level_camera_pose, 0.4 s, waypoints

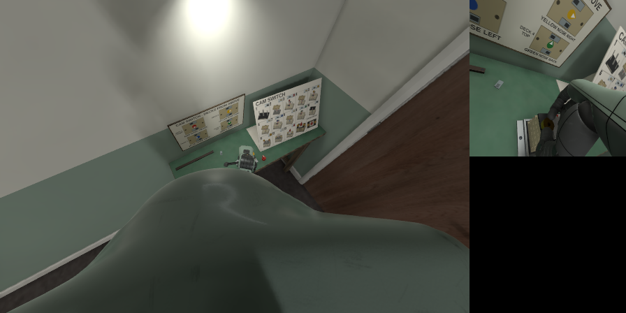R 49 893 431, 1 100 3, 11 -3 99, 7, tips 23 37 128, 24 75 130, 8 52 82, -13 48 73. Camera 965, 0 89 45, 100 0 0
R512723358501600503511497599007t500500500i500500500m500500500r500500500

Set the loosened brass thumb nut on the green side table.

R512723358500600503471497596000t500504498i501494498m500501495r500502495
